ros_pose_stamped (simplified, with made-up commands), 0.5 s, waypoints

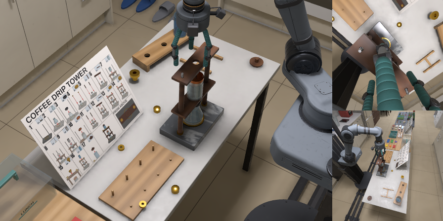R 503 57 334, 0 -1 -100, 100 2 0, 93. Base. Camera -72 1065 1369, 37 -56 -74, -83 -55 0
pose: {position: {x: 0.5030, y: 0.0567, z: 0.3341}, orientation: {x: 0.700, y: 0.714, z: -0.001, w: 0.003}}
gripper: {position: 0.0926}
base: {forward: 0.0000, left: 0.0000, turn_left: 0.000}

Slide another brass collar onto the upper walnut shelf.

pose: {position: {x: 0.5109, y: 0.2384, z: 0.3320}, orientation: {x: 0.643, y: 0.766, z: 0.001, w: 0.000}}
gripper: {position: 0.0440}
